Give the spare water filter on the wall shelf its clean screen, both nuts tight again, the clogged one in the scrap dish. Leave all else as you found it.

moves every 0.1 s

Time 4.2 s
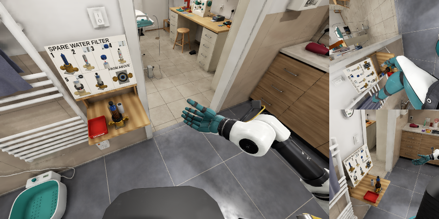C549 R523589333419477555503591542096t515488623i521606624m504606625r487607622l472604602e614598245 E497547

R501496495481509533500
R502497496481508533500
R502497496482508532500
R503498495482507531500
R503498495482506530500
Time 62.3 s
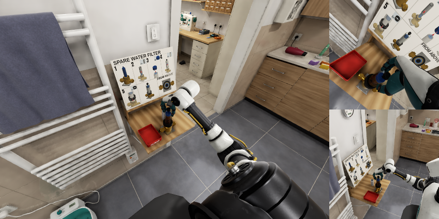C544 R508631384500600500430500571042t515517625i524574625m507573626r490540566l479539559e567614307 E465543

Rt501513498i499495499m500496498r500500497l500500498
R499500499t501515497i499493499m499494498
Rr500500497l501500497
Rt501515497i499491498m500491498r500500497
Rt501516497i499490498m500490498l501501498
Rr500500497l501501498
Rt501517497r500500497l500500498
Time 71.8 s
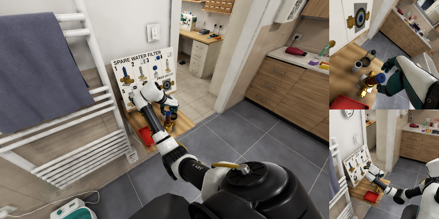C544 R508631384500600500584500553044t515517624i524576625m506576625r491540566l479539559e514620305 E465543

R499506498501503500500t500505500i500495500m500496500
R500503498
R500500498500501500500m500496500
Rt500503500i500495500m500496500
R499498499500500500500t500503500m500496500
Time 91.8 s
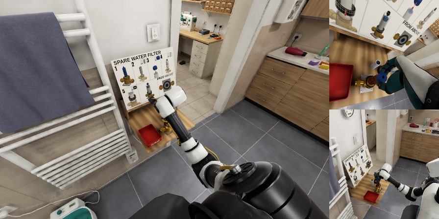C544 R508632384501600500481500598025t516525624i523566625m506565625r491540561l479540555e543626301 E465543

R500498499500445501500r500500497l500500498
R500498499500445501500
R500498499500446501500t498511497r500501497l500501498
R500498500499446501500
R500498500499447501500
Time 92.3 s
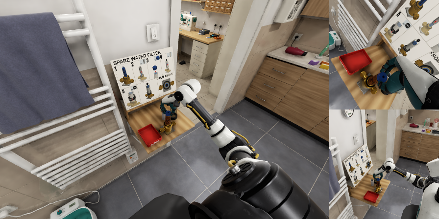C544 R507632384501600500410501543025t516526624i524566625m506566625r491541557l479541552e568611310 E465543

R500498500500446501500r499501499l500501499
R500498500500447501500
R500498500500448500500
R499497500499456500500t499506499i500497500m500497499
R499497500499471500500t500501500i500499500m500499500
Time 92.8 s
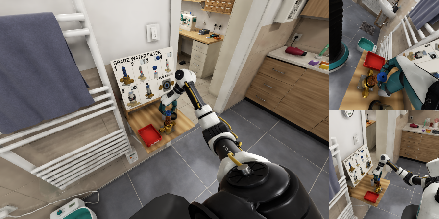C544 R508632384500600500407500462025t516526624i524567625m506566625r490541556l478542551e553604323 E465543

R499497499499485500500t500498500i500502500m500502500r501500500
Rt499496500i500504500m500504500
Rt499493500i500507500m500509500r500500502l500499501
Rt499494500r500500504
R500498499500500500500t499497500r499499503l500498505
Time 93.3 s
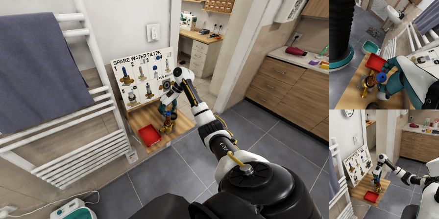C544 R507632384500600500411500455039t515520624i524573625m506574625r490541558l478541552e548603325 E465543

Rr500499506l500499504
hold
R500499498500501500500r500500504l501500502
R500499498500509500500r500500502
R501499498500521500500r500500502l500500502
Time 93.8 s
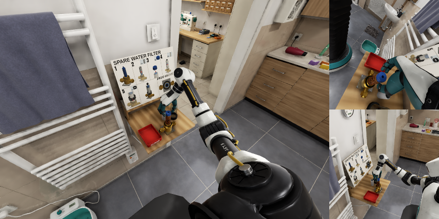C544 R508632384500600500408500462041t515519624i524574625m506575625r490540565l479540557e550603324 E465543

R501498498501536499500l500500502
R501498498501548499500
R500498498500554500500
R499498498500554501500
R498498499501554501500
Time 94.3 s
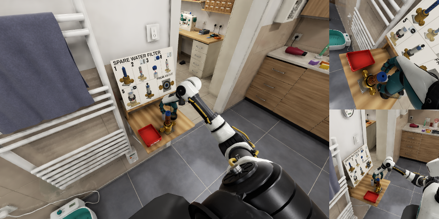C544 R508632384501600499410501543041t515519624i524574625m506575625r490540566l479540559e568608313 E465543

R498499499501555500500
R498499499501556500500
R499499499500556500500
R499498499500555500500
R499499499500555499500
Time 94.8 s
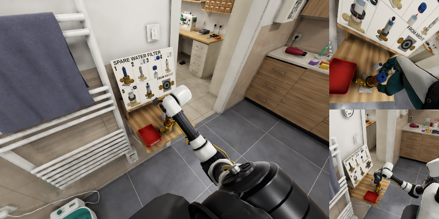C544 R508632384498600500483500599041t515519624i524574625m506575625r490540566l479540559e551623302 E465543

R499499499499555498500t500505500i500495500m500495500
R499499499499557498500
R499499498499557499500t500505500i500495500m500495500
R499499498499555499500t500504500i500495500m500495500
R499499498499549498500t500504500i500495500m500495500
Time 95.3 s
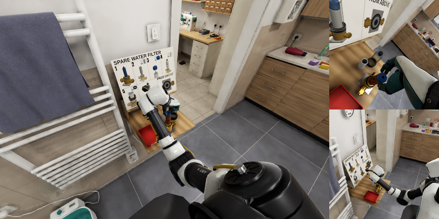C544 R508632384499600500571501571029t514524624i524567625m506568625r490540566l479540559e521624302 E465543

R499498498500534498500t500499500i500495500m500495500
R499498498500516499500t501499500i500495500m500495500
R499498498499496500500t501503499i499499499m500499499
R499498498499479500500t501508499i499498499m500497499r500500499
R499498498500461500500t501512498i499496499m500496498r500500497l500500497
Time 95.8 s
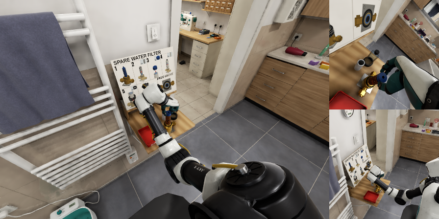C544 R508632384499600500573501569026t515525624i524565625m506566626r490540566l479540559e516622303 E465543

R500498498500448500500t501512498i499494499m500494498l501500497
R500498499500441500500i499493498r500500497
R500498499500440500500m500493498r500500497l501501498
R500498499501442500500t499511497i499493498l500500498
R500498498500444500500t499512497r500500497l500500498
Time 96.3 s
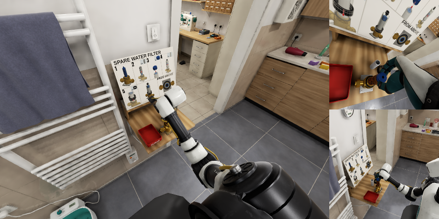C544 R508632384501600500483500599024t516525624i524565625m506565625r491540561l479540555e543626300 E465543

R499498498500445500500m500495498r500500497l500500498
R500498498499445501500
R500498498499445501500r500501497l500501498
R500498499499446501500
R500498499500447501500
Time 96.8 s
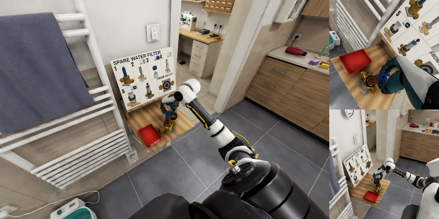C544 R507632384501600500410501544024t515526624i524565625m506565625r491541557l479541552e568611310 E465543

R501498500500447501500r499501499l500501499
R501498500499447501500
R500498500499447500500
R500498499499454500500t499506499i499496499m500496499
R500497499499469500500t500501500i500499500m500499500
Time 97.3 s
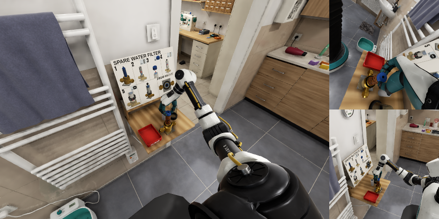C544 R508632384500600500407500462025t515526624i524565625m506566626r490542556l478542551e553604322 E465543

R500498499499488500500t500498500i500502500m500502500
R501498499500508500500t500497500i500504500m500504500
R501498499500525500500t499493500i500509500m500509500r500499502l500499501
R501498499500541499500t499493500i500509500m500508500r501498503l500498504
R500498498500551500500t500496500i500505500r500499506l500499504
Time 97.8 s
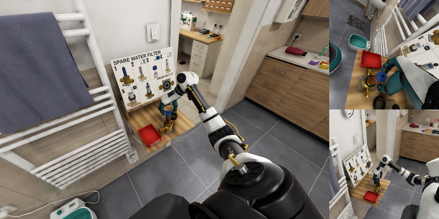C544 R508632384501600500400501496041t515518625i524575626m506574626r490540559l478540554e559606319 E465543

R499498498500554500500t500499500l501498504
R499498498500554501500r500500503l501498503
R498499499501555500500r500500502l501499503
R498499499501556500500r500500502
R498499499500555500500r500500502
